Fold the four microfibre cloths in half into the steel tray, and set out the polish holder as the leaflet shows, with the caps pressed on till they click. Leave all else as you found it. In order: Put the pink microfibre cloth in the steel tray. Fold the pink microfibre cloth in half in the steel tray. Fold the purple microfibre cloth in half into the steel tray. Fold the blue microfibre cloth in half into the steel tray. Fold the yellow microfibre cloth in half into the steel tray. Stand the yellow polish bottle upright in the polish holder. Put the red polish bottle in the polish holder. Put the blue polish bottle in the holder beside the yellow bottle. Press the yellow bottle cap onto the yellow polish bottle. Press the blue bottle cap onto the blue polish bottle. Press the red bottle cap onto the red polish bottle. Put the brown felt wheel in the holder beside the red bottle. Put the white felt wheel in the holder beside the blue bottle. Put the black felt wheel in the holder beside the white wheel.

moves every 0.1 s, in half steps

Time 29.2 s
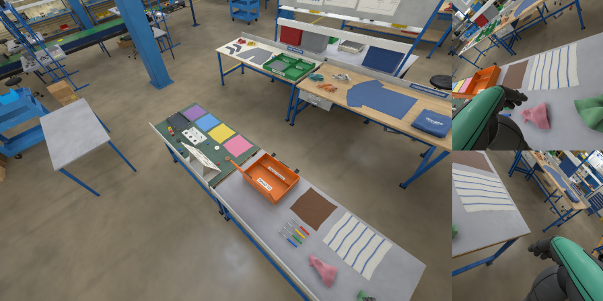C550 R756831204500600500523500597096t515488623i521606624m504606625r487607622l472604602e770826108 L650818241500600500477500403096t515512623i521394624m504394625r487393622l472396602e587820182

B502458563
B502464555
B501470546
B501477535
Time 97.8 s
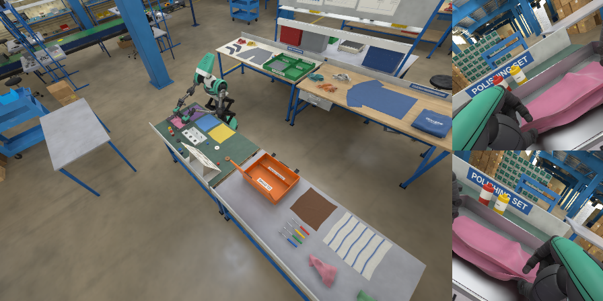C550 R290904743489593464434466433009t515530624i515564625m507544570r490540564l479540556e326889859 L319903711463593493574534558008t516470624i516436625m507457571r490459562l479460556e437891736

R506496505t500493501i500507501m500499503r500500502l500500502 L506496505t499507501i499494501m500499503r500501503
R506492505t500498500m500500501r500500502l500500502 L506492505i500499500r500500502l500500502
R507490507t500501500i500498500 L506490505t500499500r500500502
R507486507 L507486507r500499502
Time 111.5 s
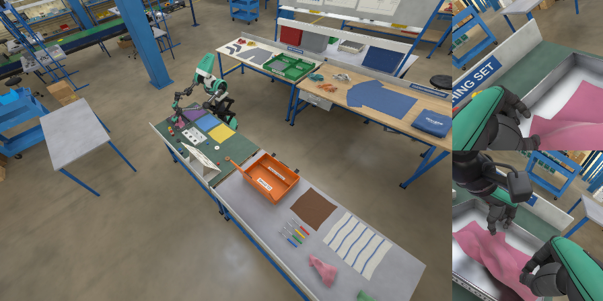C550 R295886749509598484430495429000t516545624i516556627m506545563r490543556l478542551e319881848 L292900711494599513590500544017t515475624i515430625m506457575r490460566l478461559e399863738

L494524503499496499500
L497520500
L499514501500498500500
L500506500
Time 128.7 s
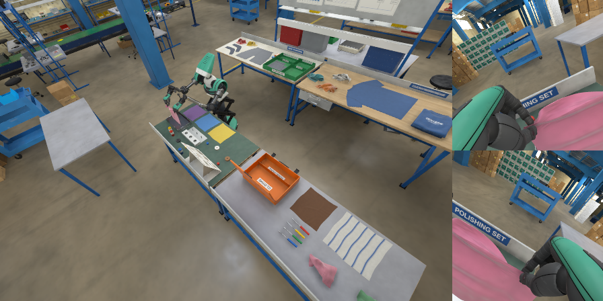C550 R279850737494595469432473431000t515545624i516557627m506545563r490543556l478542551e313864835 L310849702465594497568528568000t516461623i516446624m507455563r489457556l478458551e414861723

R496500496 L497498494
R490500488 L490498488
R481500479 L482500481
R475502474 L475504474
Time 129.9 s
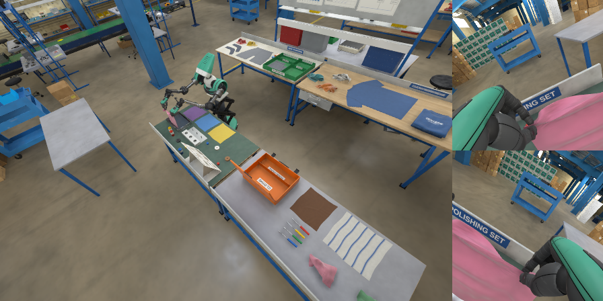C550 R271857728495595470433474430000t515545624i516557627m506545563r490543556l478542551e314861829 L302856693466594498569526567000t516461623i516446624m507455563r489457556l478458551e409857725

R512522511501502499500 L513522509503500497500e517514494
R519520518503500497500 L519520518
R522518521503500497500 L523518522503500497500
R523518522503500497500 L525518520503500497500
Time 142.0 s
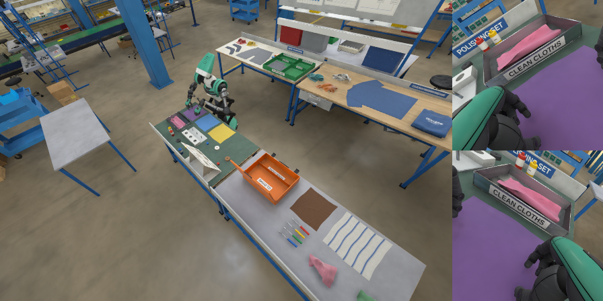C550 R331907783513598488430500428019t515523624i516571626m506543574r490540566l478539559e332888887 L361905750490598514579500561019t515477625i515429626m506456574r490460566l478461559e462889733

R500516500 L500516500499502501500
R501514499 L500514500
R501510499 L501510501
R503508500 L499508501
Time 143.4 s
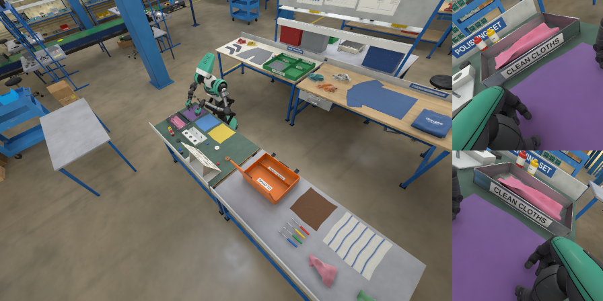C550 R331909783512598488430500428016t515525624i514570626m506543574r490540566l478539559e333888888 L361907750489598514579500561016t515476625i515434626m506456574r490460566l478461559e463889734

R500506500t500504500 Lt500494500i500507500
Rt500504500i500498500 Lt500499500i500506500
Rt500505500 Li500506500
Rt500505500 Li501507500
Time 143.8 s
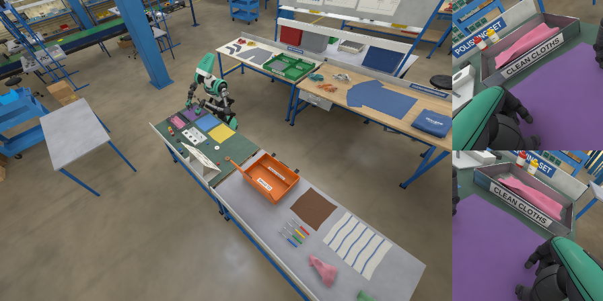C550 R331908783512598488430500428015t515527625i514571626m506543574r490540566l478539559e333888887 L361907750489598514579500561012t515475625i516442626m506456574r490460566l478461559e463889734

Rt500506500 Li501506500
R500504500t500505499i501493499 Li501507500
Rt501513496i502484496m500500498r500501498l501501498 Li501507499
Rt502521493i503478493m500500497r500500497 Li501506498
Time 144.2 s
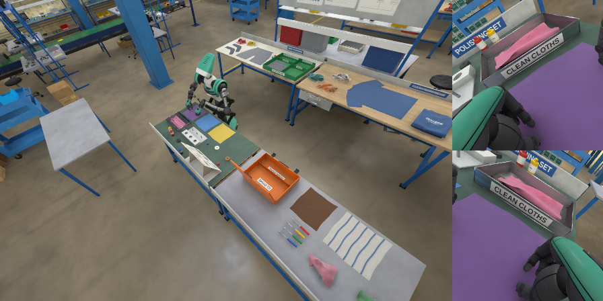C550 R331909783513598488430501428003t515534623i516560624m506543573r490540565l479539558e333888887 L361907750489598514579500561008t515476625i517450625m506456574r490460566l478461559e463889734

R499504499t502520493i503482494m500500497r500500497l501501497 Lt501492499i501505499
Ri501491497m500500497r500500497 Lt501485496i501510496m500500498r500500498l501500498
Rt499490504i498510504m500500503r500500503l500499502 Lt501496499i500501500m501500500r501500500l501500500
Rt499494504i499506504 L500500500500500500500t500498500i499496502m500500501r500500501
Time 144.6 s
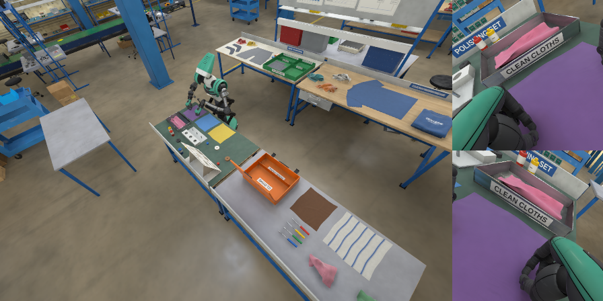C550 R331909783513598488430500428000t516540622i516556623m506543572r490540564l479539558e333888887 L361908750489598514579500561000t515469623i518455624m506456573r490460565l479461559e463889734

Rt499496503 Lt500493499i500501499m501500500r500500499l501500500
Rt500502501i500500501l500500501 Lt501483496i502513494m500500497r500500497l500500497
Rt499503501i500498501 Lt502479493i504517491r500500497
Rt499504501i500497501 Lt502480494m500500497r500500497
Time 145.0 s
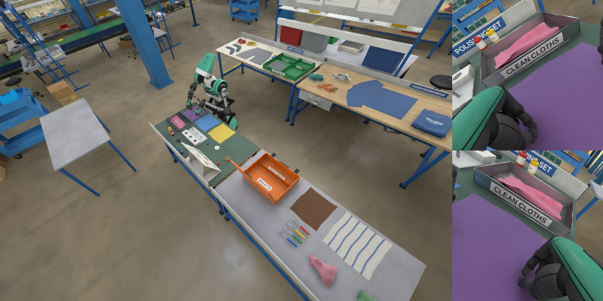C550 R331909783513598488430500428000t516540625i516556626m506543574r490540566l479539559e333888887 L361908750489598514579500561000t514465623i518456623m506456571r490460563l479461556e463889734

Ri500498500 Li502516492m500500497l500500498
R500500500t499490499i499507499 L499496499t502486496i502511495m500500498
R499494499t500482498i499515499 L499488499t501502499i499492501m500500502r500500501l501500501
R496482499t500474497i499518500 L497478497t501517501i497472503m500500505r500500502l500500504
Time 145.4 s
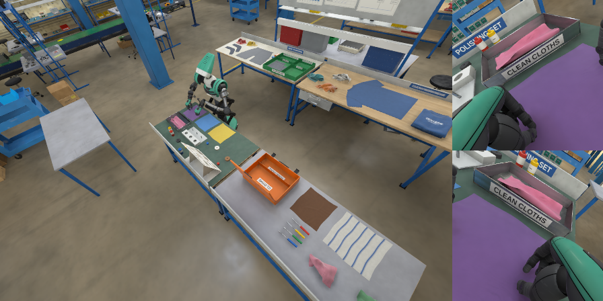C550 R331908783513598488430500428010t515529624i515565625m506543574r490540566l479539559e333888887 L361906750489598514579500561000t514465623i518452624m506456570r490460562l479461556e463889734

R496470499t500479499i499518500 L496470493t501521501i497469502m500500505
R491474495t500489500 L494472489i498474500r500500502l500500502
R484484491t500497501i500506500 L490484485t500509500r500500502l500500501
R477494487 L482494478500498500500
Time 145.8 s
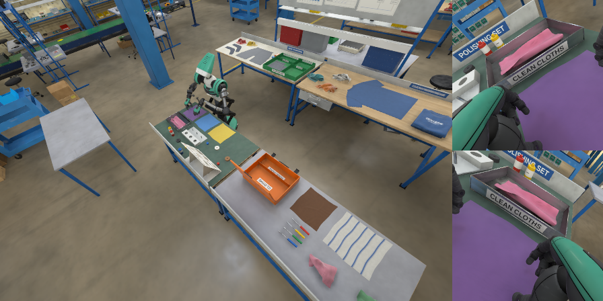C550 R328903782513598488430500428032t515514624i515579625m506543574r490540566l479539559e331888884 L359901747489598514579500561031t515485624i515422625m506456574r490460565l479461559e460888732

R470496480 L475498471
R467498474 L471498470r500500501
R464498471 L469500468
R465500473 L471500467500500500500
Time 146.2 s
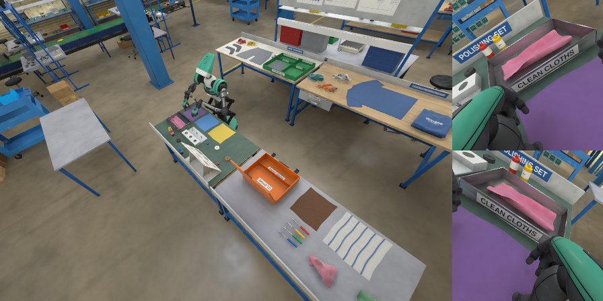C550 R321903776513598488430501428032t515514624i515579625m506543574r490540566l479539559e329889879 L353901740490598514579500561032t515486624i515421625m506456574r490460566l478461559e455888731

R465500476500502500500 L472500468
R470506480 L475504471500498500500
R474514481500504500500 L478514477500494500500
R481518485500506500500 L484516482
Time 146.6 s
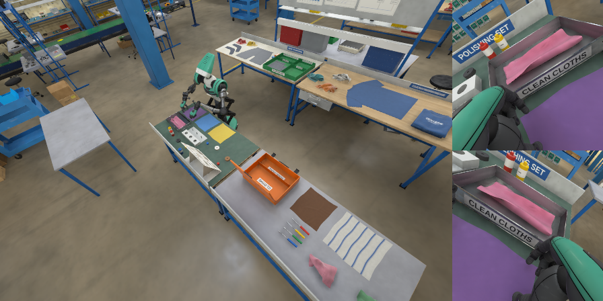C550 R315905771513598488429501430032t515514624i515579625m506543574r490540566l479539559e328889874 L347903735490598514578499563032t515486624i515421625m506456574r490460566l478461559e451888731

R487512491 L490514488499496501500
R494506497499502501500 L494508495
hold
L500500500
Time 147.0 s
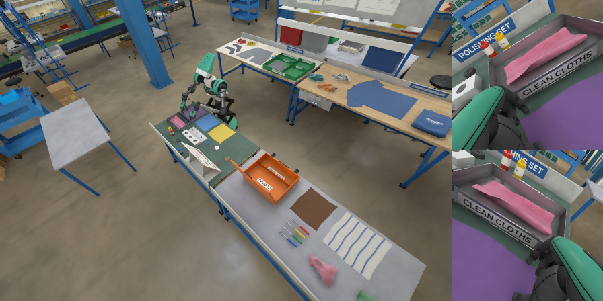C550 R314906771513598488428501431032t515514624i515579625m506543574r490540566l479539559e328889873 L346905733489598513577500564032t515486624i515421625m506456574r490460566l478461559e450888731

R500500500
hold
R500504500 L501504501
R504512501 L503512503501500499500
R504516501 L503516503
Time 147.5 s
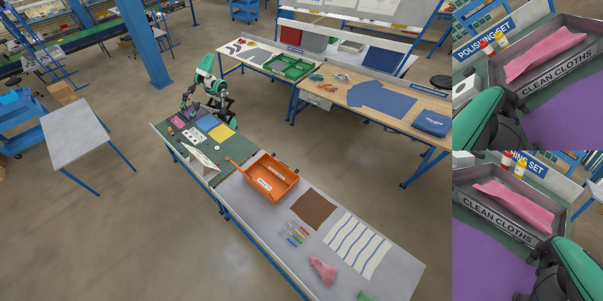C550 R314907771512598488428500431032t515514624i515579625m506543574r490540566l479539559e328890874 L346906733489598514577499564032t515486624i515421625m506456574r490460566l478461559e451888731

R501516501 L500516503501500499500
R501512501 L500514503
R503512500 L500512503
Lt501500500
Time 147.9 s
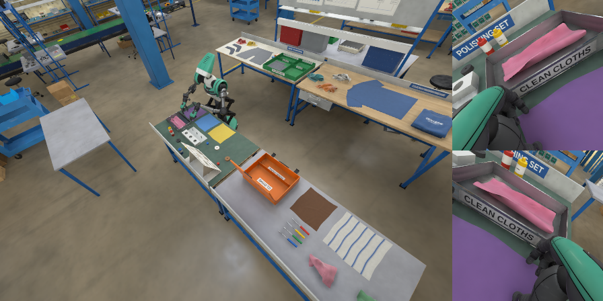C550 R314909771512598487428500431032t515515624i515580625m506543574r490540566l479539559e329890875 L347908734489598514577499564032t514485624i515421625m506456574r490460566l478461559e451889732

R500510500 L500510500i501500501
R500508500 L500508500
hold
hold
Ri500499501
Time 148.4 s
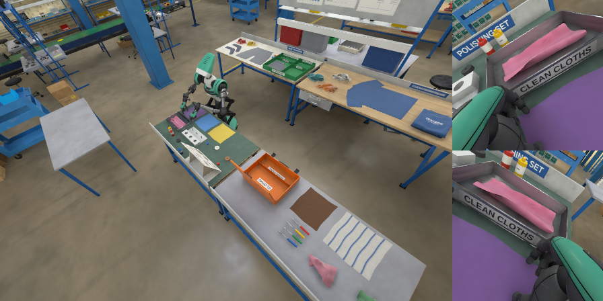C550 R314909771512598487428500431032t515515624i515580625m506543574r490540566l479539559e329890875 L347908734489598514577499564032t515486624i515421626m506456574r490460566l478461559e451889732

R500508500500500500500
Rt500504500i500497500 L500506503500500500500t500497500i500503500
R500508500t500505501i500495500 Lt500495500i500505500
Rt500505500 L499508501
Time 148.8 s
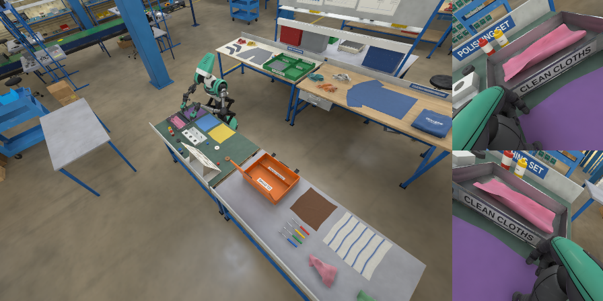C550 R314909771512598487428499431031t515515624i515579626m506543574r490540566l479539559e329890875 L347907734489598513577500564031t514485624i515422626m506456574r490460566l478461559e452889732

R500506500i500495500 Lt501495500i500506500
Rt500505500i500493500 Li500506500
Rt500505500 L500506500t501499500
Rt500505500 Li500507499
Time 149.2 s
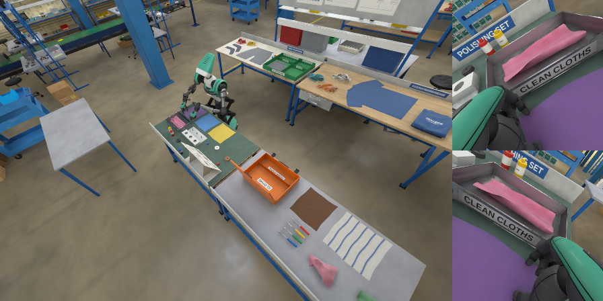C550 R314908771512598487428499431028t515517625i515576626m506543574r490540566l479539559e329890875 L346907734489598513577500564029t515485624i515424626m506456574r490460566l478461559e451889732

Ri500497499 Li500508499
R501508501t500506500 L501508501
Li500505500
Rt500502500 Li500505500
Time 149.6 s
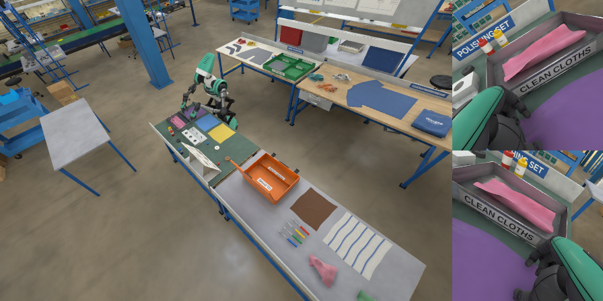C550 R314909771512598487428500431024t515520625i515574625m506543574r490540566l479539559e329890875 L347908734489598514577500564026t515484624i515430625m506456574r490460566l478461559e451889732

Rt500508498i501492499m500500499r500500499l500500499 Li500506500
Rt501516496i502484497m500500497r500500497l500500498 Li500507500
R499506499t501522495i502480495l501500497 Li500505499
Rt501519495i502484495m500500497r500500497 Lt501490499i502511497m500500499r500500499
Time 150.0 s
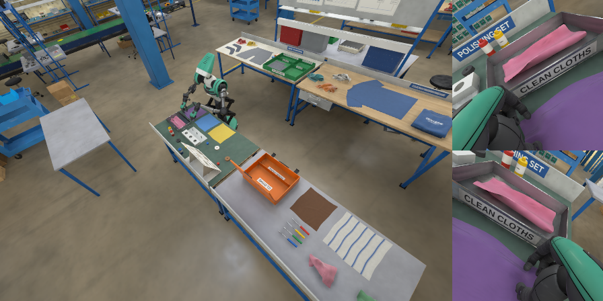C550 R314909771512598487428500431006t516532622i516561623m506543571r490540564l479539558e329890875 L346907734488598513577501564026t515485624i514432626m506456574r490460566l478461559e451889732

Rt500513497i501489497m500500497r500500497l501501497 Lt501482498i503518495m500500497r500500497l501500497
R500504500i501494499m500500497r500500497 Lt502476495i504521493
Rt500507498i501494499m500500497r500500497l500500498 Li502513495m500500497r500500497
R499506499t500509497i501492498m500500497r500500497l500500498 Lt501484496i501508497m500500497r500500497l501500498
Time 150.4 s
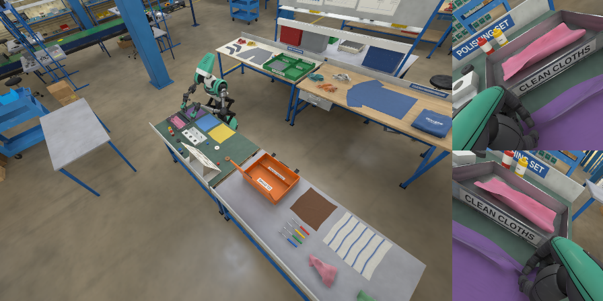C550 R314909771512598487428499431000t517539621i517554622m507543568r490540561l479540555e329890875 L347908734489598514577500564000t516468622i518451620m507456571r490460563l479461557e452889732

R499500499i501491497m500500497l500500498 L499500499t499507502i497487505m500500503r500500503l500500503
Rt500511497m500500497r500501497l500501498 Lt499499501i498494503m500500503r500499503l500500502
Ri502490497 L500500500t500491498i501504499m500500499r499499500l500499500
Rm500501498l500501499 Lt501485496i503514495r500500497l500500497
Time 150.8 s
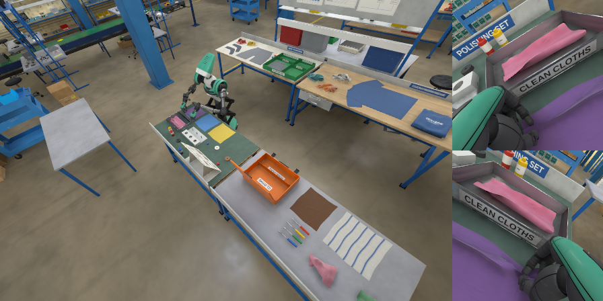C550 R314909771512598487428500431000t517539622i517554623m507543564r491541557l479540552e329890875 L347908734489598514577499564000t516467622i517446623m507456572r490460564l479460558e451889732

R499504501t500512496i502489496r499501499l500501499 Lt501486496i502513495r500500497l500500498
Rt500513495i501488495m500501499 Li501511496m500500497r500500497l500500498
Rr499501499l500501499 Lt500487496m500500497r500500497l501499498
Rr500502499 Li502512495m500500497l501499498
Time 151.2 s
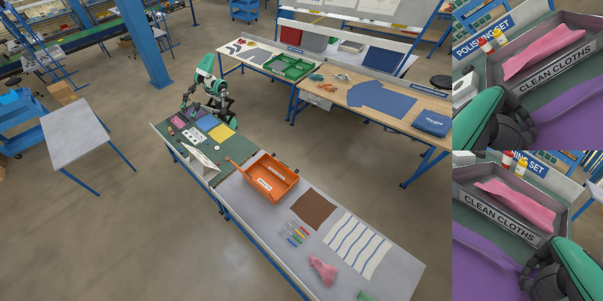C550 R314909771512598487428499431000t517539622i517554623m507545563r490542556l478541551e329890875 L347908734489598514577500564000t516465623i517450623m507456568r490460560l479460555e452889732

Lt501485495i502513495m500500497r500499497l500499498
Lm500500497l500500498
R499500501 L500498500l500500498
R499494501500500500500 L500492500t501483494i503513494m500499498r499499498l500499498
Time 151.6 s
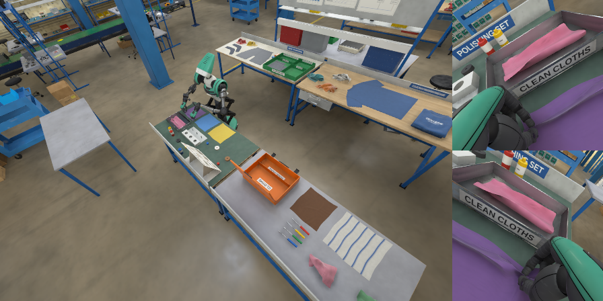C550 R314909771512598487428500431000t517539622i517554623m507545563r490543556l478542551e329890875 L347907734489598514577500564000t516466623i517450623m507456564r490459557l479459552e452889732

R501484501499500501500 L501482501499500501500i503514494
R503472503 L502470504r500499499
R503466503499500501500 L504466504497500503500r500498499
R503466503499500501500 L504466504t502482494
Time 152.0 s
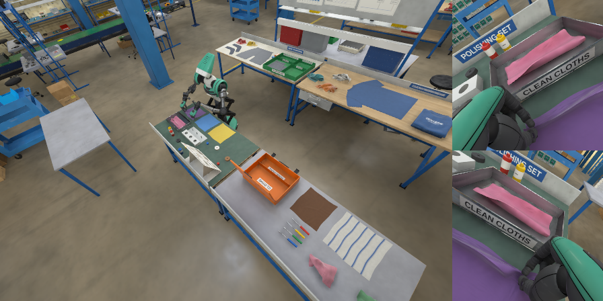C550 R314904771511598486428498431000t517539622i517554623m507545563r490543556l478542551e328889874 L347902734488598513577501564000t515465623i517450624m507455563r490458556l478458551e451888731

R503466503499500501500 L503466503499500501500i503515493
R503468503499500501500 L503468503499502501500
R501478501 L503476503499502501500
R503486500 L501486501499500501500
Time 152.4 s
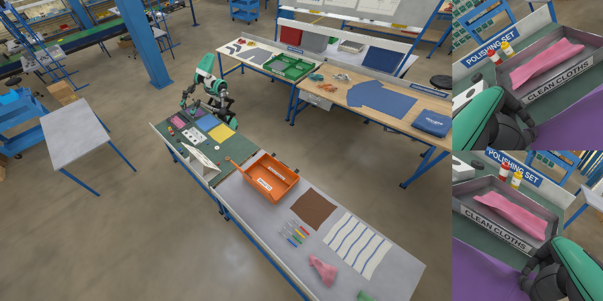C550 R315898772510598485428497431000t517539622i517554623m507545563r490543556l478542551e327888873 L348896735487598512577503563000t515465623i517450624m507455563r490457556l478458551e450887730

L500494500
R500496500 Li503516493
hold
hold
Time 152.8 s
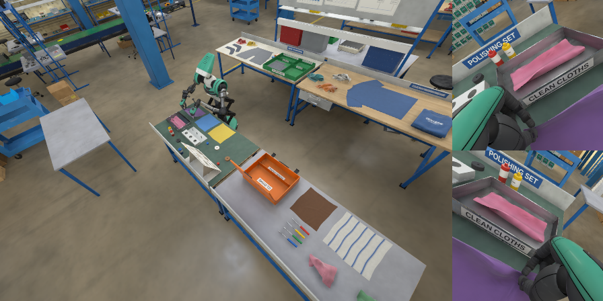C550 R315896771510598485428497431000t517539622i517554623m507545563r490543556l478542551e326888872 L348895735486598511577503564000t515465624i517450624m507455563r490457556l478458551e449887730

R501500501499500501500 Lt502481494
Li503516493
L500498500t502481493
R500492500 L501490501t502481493i503517492
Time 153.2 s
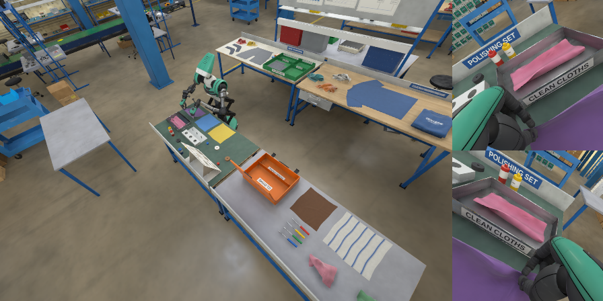C550 R315896772509598485428496431000t517539622i517554623m507545563r490543556l478542551e327888873 L348895735486598511577503564000t515465624i517450624m507455563r490457556l478458551e449887730

R500484500499500501500 L501482501499500501500t502480493i503517492
R503468500496500504500 L501468501496500504500
R504454501495500506500 L501454501495500506500
R504446501495500506500 L501446501496500507500i502518492
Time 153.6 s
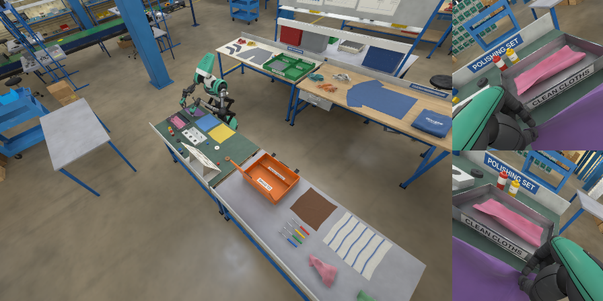C550 R315890771507598482428492431000t517539622i517554623m507545563r490543556l478542551e325887871 L348889735484598509577507564000t516465624i518450625m507455563r490457556l478458551e448886729

R503446503495500506500 L503446500496500507500
R504448501495500506500 L503446500495500506500
R503446500495500509500 L500444500495500506500t501479492
R501446501495500509500 L500446500495500506500i502518492
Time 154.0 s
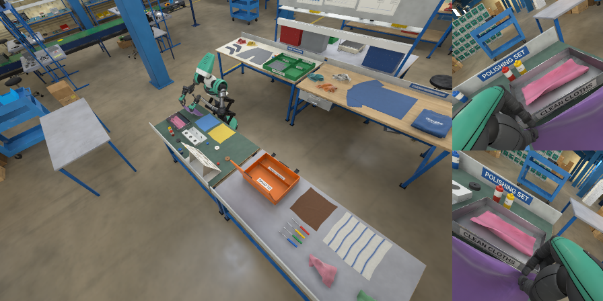C550 R316879771502598478428486432000t517539622i517554623m507545563r490543556l478542551e322885867 L348877735479598505576513563000t516466624i518451625m507455563r490457556l478458551e444883727

R501448501495500506500 L501448501495500506500
R500446500495498506500 L500446500493500507500t502478492
R497444497493498507500 L497442497495500509500i503518491e481478485
R493442493493500507500 L493440493495500509500t502477492
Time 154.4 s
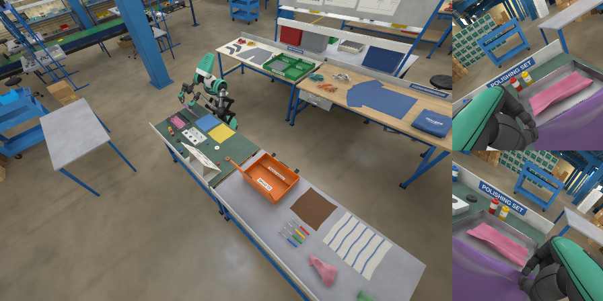C550 R316867771497596473430479432000t517539622i517554623m507545563r490543556l478542551e319882863 L348865735474596501575520563000t515466625i518451625m507455563r490457556l478458551e440879724

R490440490493502507500 L490440490493500507500
R487440488492500509500 L486442489493500507500
R484444485492500509500 L483444486492500509500
R480450484493500507500 L481450482493500510500
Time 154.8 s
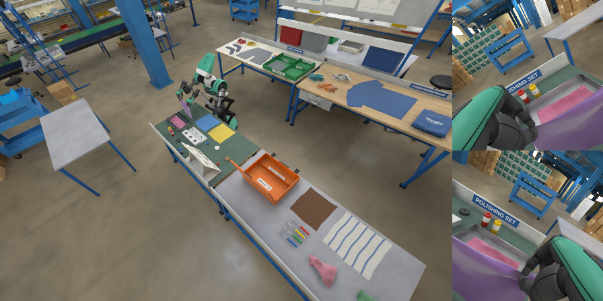C550 R312854768491594468431471434000t517539622i517554623m507545563r490543556l478542551e316878856 L345853732468595496574528561000t515465625i517450625m507455563r490457556l478458551e434874722

R478458482493500507500 L480458481495500509500
R478470479493500504500 L478470479495500506500
R477480478494500503500 L475480480496500504500
R471486475499500501500 L469484474
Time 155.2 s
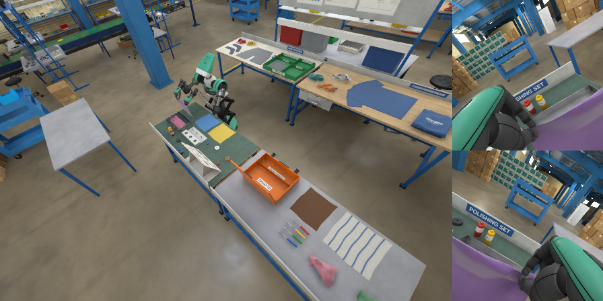C550 R307847764488593464432466435000t517539622i517554623m507545563r490543556l478542551e314874852 L340846727464593492573533560000t515465625i517450625m507455563r490457556l478458551e430870720

R465488470 L466488469500500500500
R459490464501500499500 L461490463501500499500
R458490460 L456492462
R455492460501500499500 L455492460501500499500
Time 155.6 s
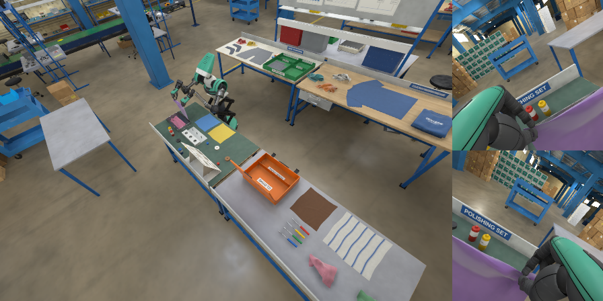C550 R299845756489593465432467435000t517539622i517554623m507545563r490543556l478542551e313871846 L331844720465593493573532560000t515465625i517450625m507455563r490457556l478458551e425867720

R455496460 L458496460
R458498463501500499500 L459498462501500499500
R459498464 L459500464
R459500464 L459502464
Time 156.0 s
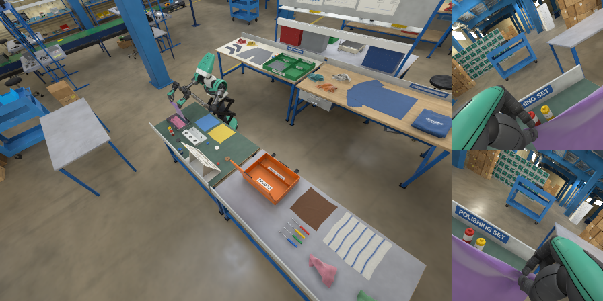C550 R290845748490594467432469434000t517539622i517554623m507545563r490543556l478542551e312867841 L322843712466594494574530560000t515465625i517450625m507455563r490457556l478458551e419863721

R459504464500502500500 L461504463501498499500
R462506464501500499500 L461506466
R461508466501500499500e497482483 L461508466
R462510467 L464510466500500500500
